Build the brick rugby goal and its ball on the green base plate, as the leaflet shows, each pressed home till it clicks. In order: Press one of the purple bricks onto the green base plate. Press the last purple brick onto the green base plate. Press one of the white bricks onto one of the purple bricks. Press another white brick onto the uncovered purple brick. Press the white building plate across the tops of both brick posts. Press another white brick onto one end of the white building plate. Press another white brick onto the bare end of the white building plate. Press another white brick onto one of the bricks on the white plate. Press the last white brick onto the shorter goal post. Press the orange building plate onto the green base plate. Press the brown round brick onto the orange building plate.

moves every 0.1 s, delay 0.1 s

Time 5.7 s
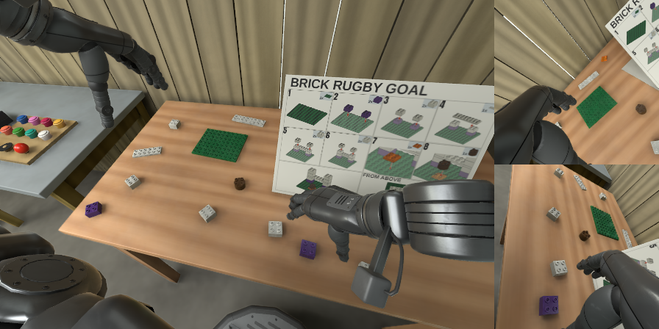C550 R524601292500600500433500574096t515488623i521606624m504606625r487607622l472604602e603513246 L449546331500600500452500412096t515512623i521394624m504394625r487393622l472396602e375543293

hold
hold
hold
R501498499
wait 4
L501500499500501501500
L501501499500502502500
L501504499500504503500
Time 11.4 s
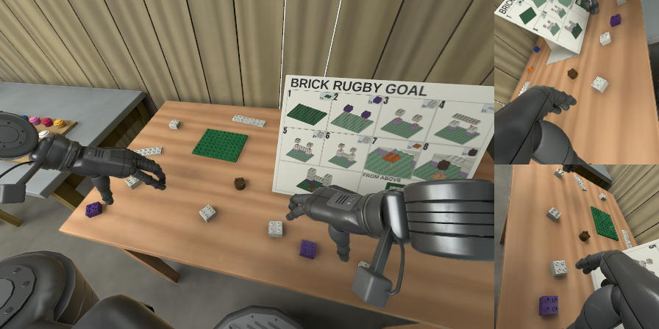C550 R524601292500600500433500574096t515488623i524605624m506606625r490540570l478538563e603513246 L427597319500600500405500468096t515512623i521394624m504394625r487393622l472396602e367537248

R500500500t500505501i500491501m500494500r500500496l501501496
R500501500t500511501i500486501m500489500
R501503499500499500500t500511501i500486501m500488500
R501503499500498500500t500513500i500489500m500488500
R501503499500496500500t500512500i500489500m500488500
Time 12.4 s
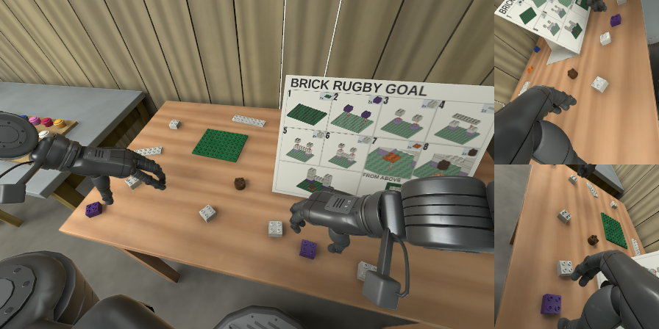C550 R524604292500600500422500563053t515512624i524580626m506580625r490540566l479539559e602514247 L427597319500600500405500468096t515512623i521394624m504394625r487393622l472396602e367537248

R501505499500487500500t500508499i500496499m500494499r500501499e504510503
R500505500500487500500t500501500i500500499m500499500r500501500e504511504
R500505499500487500500i500501500e507517504
R501504499500488500500r500500501e508519503
R501504499500489500500
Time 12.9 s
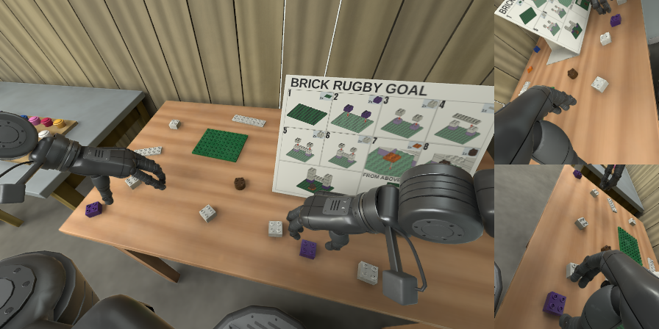C550 R524607292501600500411500546048t515515624i524579625m506578625r490540566l479540559e604519248 L427597319500600500405500468096t515512623i521394624m504394625r487393622l472396602e367537248

R501504500500491501500m500501500
R501503500500493501500
R501502500501495500500
R501502499501496500500
R501502499
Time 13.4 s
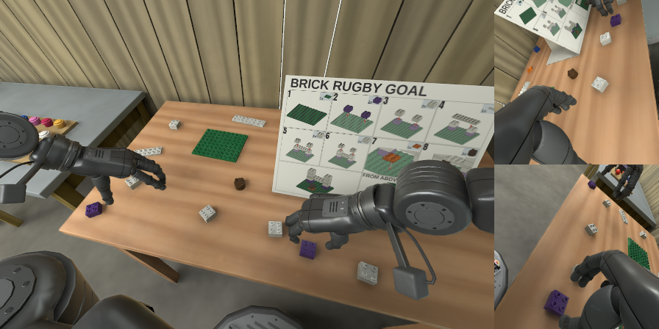C550 R524609292500600501406500533049t515515624i524579625m506579625r490540566l479540559e608528249 L427597319500600500405500468096t515512623i521394624m504394625r487393622l472396602e367537248

R501502500
hold
hold
hold
R500507500
R498516500
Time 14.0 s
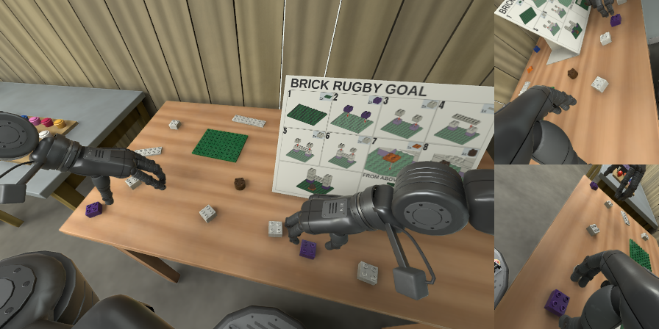C550 R524610292500600501405499533049t515515624i524579625m506579625r490540566l479540559e608529250 L427597319500600500405500468096t515512623i521394624m504394625r487393622l472396602e367537248

R498522500499500499500
R500522500t500503500i500497500m500497500e493506511
R501518499t500505500e494503508
R501513499t501519497i499491499m500491498r500500498l500500498
R500506499t500503500i500498500m500498500r500500499l500499500
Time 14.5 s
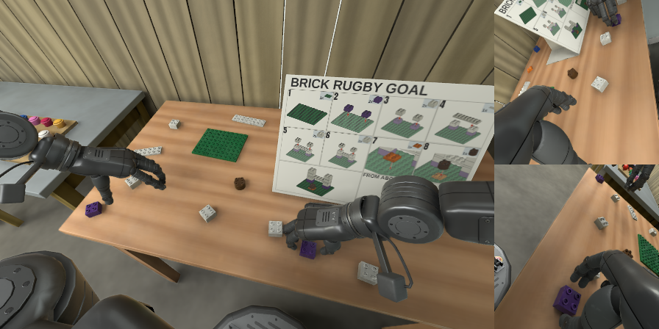C550 R523620292501600500405501533044t515518624i524577625m506576625r490540566l479540559e605532254 L427597319500600500405500468096t515512623i521394624m504394625r487393622l472396602e367537248

Rt501514497i499491499m500492498r500500498l500500499
Rt499491501i500502500m500503501r500500501l500500501
R501499500t500498501i500499500m500499501
Rt500503500i500498500m500499500
Rt502522494i499489498m500489497r500501498l501500498
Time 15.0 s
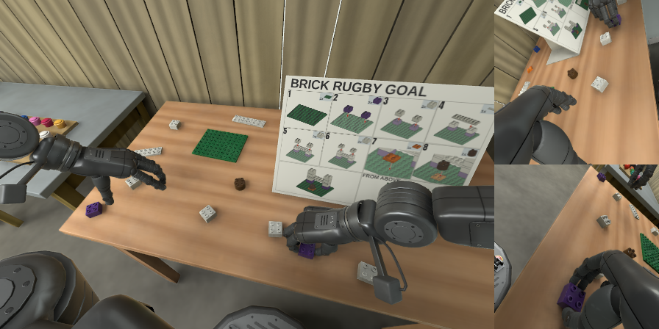C550 R523621292501600500405501533035t515522624i523572625m506573625r490540566l478539559e605533255 L427597319500600500405500468096t515512623i521394624m504394625r487393622l472396602e367537248

Rt504536486i498481495m500482493r500500497
Rt500502500i500498500m500498500r500500501l500500501
Rt501516496i499491498m500491498r500500499l501500500
Rt503531488i499483495m499485494r500501498l500501498
Rt504537483i498480494m499482492r500500497
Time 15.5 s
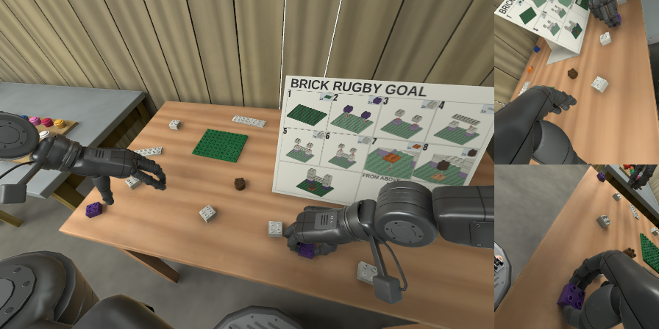C550 R523621292501600500405501533027t516528624i523570625m506569625r490540564l479539558e605533255 L427597319500600500405500468096t515512623i521394624m504394625r487393622l472396602e367537248

R501498500t504537483i498479493m499481492r500500497
R501492500t504535484i498480494m499482493r500500497l500500498
R501484500t503534486i498481495l500501498
R500477499t503531487i498483495m500484494r500500497l500501498
R500474499t502527490i498485496m500486495r500501497l500501498
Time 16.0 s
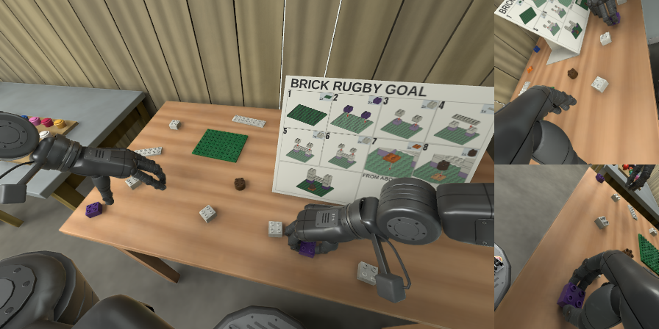C550 R523617292501600500406501533025t516529624i523569625m506569625r490541560l478541554e606531252 L427597319500600500405500468096t515512623i521394624m504394625r487393622l472396602e367537248

R500476499t501522493i499488497m500489497l500501498
R501482500t501519494i499490497m499491497r500501498l500501498
R501490500t501516496i500491498m499492498l500500498
Rt501514496i500492498m500493498r499501499
Rt501517495m500492497
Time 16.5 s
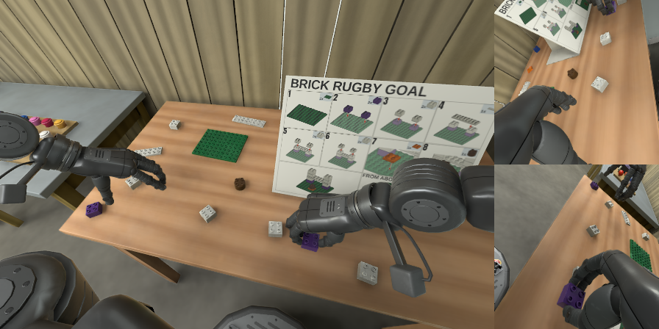C550 R523608292501600500405501533026t515528624i523569625m506569625r490542557l478542551e608528250 L427597319500600500405500468096t515512623i521394624m504394625r487393622l472396602e367537248

Rt502519494i499491498m500491497r499501499
Rt502522493i498489497m499489496
Rt502524492i498488497m499488496
Rt503525492i498487497 B500501500
Rt503525491r500501500 B499508502
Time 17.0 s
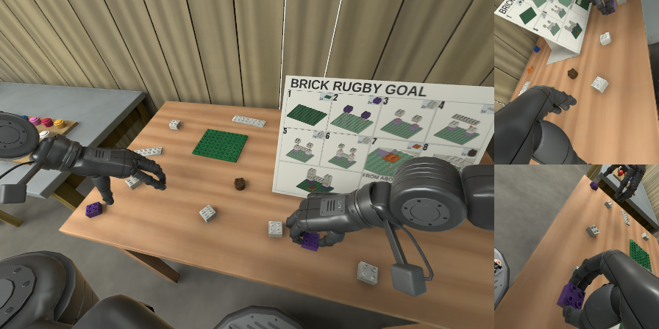C550 R523608292501600500405501533026t515528624i523569625m506569625r489543556l478542551e607528250 L427597319500600500405500468096t515512623i521394624m504394625r487393622l472396602e367537248

B498520506
Rt502524492 B496533510
Rt502523492i499488496m500489496 B495544512
Rt502522493i499488497 B494550513
Rt502520494i499489497m500490497 B493550514
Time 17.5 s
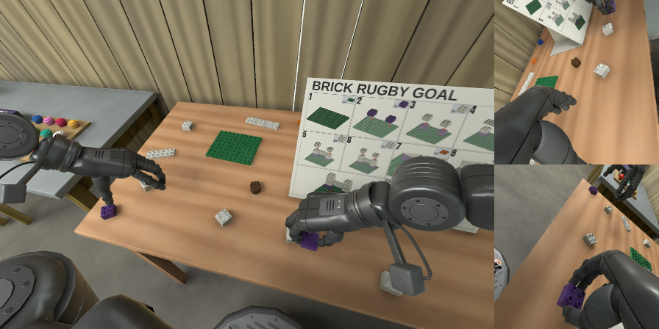C550 R523608293500600500405500533026t516528624i523569625m506569625r490543556l478542551e604528252 L427597320500600500405500468096t515512623i521394624m504394625r487393622l472396602e363537249

B494546513
B495539511
R504499498t501520494i499490498m500491497 B497528508
B498513504
Rt501519494
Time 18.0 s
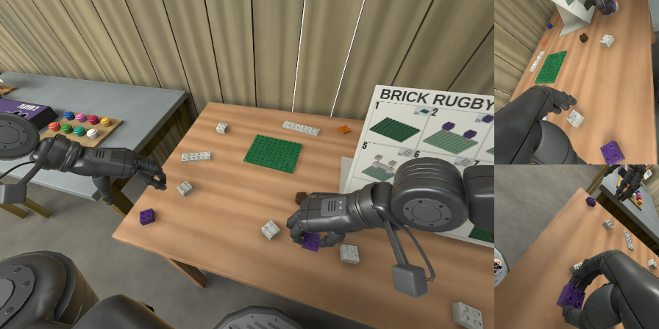C550 R524608292501600500405501533026t516528624i523569625m506569625r490543556l478542551e609528249 L428598319501600500405500468096t515512623i521394624m504394625r487393622l472396602e368537247

Rt501518494
Rt501517495i500491498m499492497
Rt501518495
R497499502500500500500t502520494i499490497m499491497
hold
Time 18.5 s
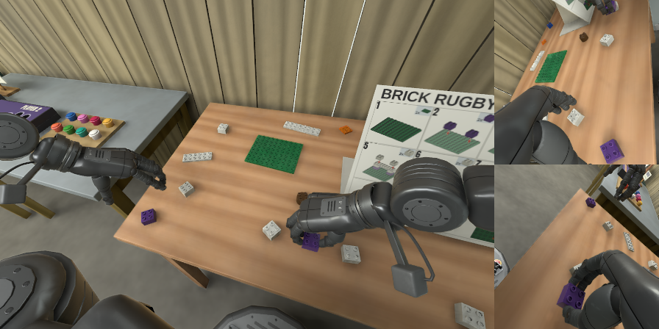C550 R523608292501600500405501533027t515528624i524569626m506569625r490543556l478542551e607528250 L427597319500600500405500468096t515512623i521394624m504394625r487393622l472396602e367537248

hold
Rt502522493i499489497m500490496
Rt502523492i499488497m500489496
Rt502524492
hold
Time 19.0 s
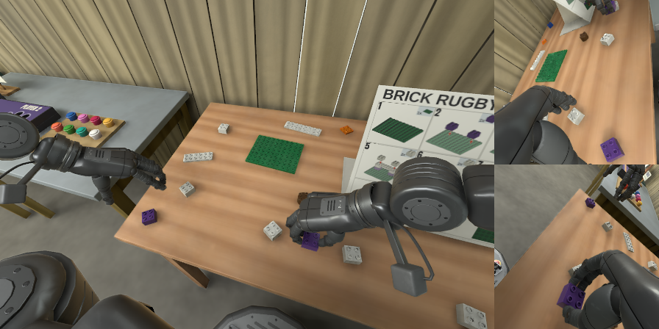C550 R523608292500600500406500533026t515528624i523569625m506569625r490543556l478542551e608528250 L427597319500600500405500468096t515512623i521394624m504394625r487393622l472396602e367537248

hold
Li501500500r500513502l500503502
Li502500500m501500500r501546492l502524507
Lm502500500r502562468l506556494
Li502500500m502500500r502552450l507562465
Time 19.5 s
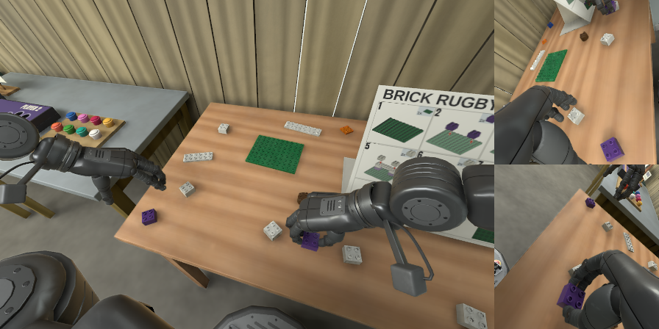C550 R523608292500600500406500533026t515528624i524569625m506569625r490543556l478542551e608528250 L427597319500600500405500468096t515512623i522395624m504394625r488423621l473409608e367537248

Lr501522455l505540454
Lr501505476l502511463
Ll500500487
Lt500499500i500503501m500501500r501500495l500499494
R501499503 L501500499t500494501i500510501m500507500
